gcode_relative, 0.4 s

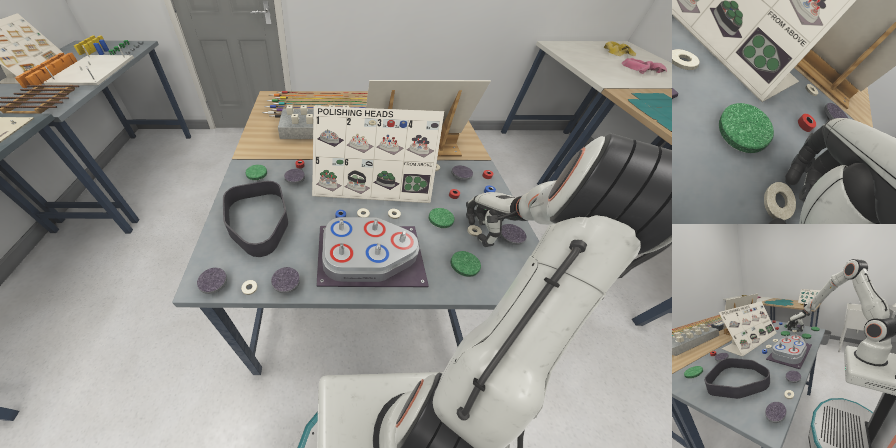R 609 -316 -2, 0 0 -100, 99 10 0, 27, tips 24 32 154, 24 100 156, 9 62 105, -14 57 94, -30 56 85. Base. Camera 20 153 713, 66 -2 -75, -3 -100 0

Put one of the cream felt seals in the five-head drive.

G91 G1 X-0.7 Y0.1 Z1.2 A0.0 B0.0 C0.0 S21.0
M100 (thumb) -0.3 2.9 0.2
M100 (index) 0.2 -2.9 0.6
